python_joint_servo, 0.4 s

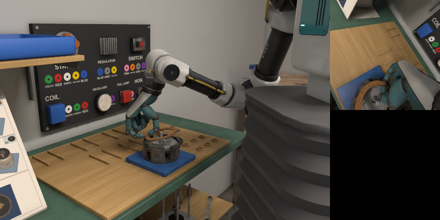R joints -5 27 123 21 -98 32, 350 -319 82, -30 14 -94, 90 -29 -33, 8, tips 18 30 108, 19 61 108, 7 44 66, -10 40 59, -20 35 59. Torso joints 437. Base. Camera 397 515 405, -12 -95 -27, -99 12 1
arm.servo_j([-0.081, 0.466, 2.142, 0.372, -1.710, 0.562])
arm.gripper.move(0.008)
arm.move_thumb(0.018, 0.030, 0.108)
arm.move_index(0.019, 0.061, 0.108)
arm.move_middle(0.007, 0.044, 0.066)
arm.move_ring(-0.010, 0.040, 0.059)
arm.move_little(-0.020, 0.035, 0.059)
torso.move(0.437)
base.move(0.000, 0.000, 0.000)

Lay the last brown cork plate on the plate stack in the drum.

arm.servo_j([-0.091, 0.475, 2.120, 0.393, -1.670, 0.566])
arm.gripper.move(0.000)
arm.move_thumb(0.018, 0.034, 0.104)
arm.move_index(0.020, 0.053, 0.104)
arm.move_little(-0.020, 0.036, 0.059)
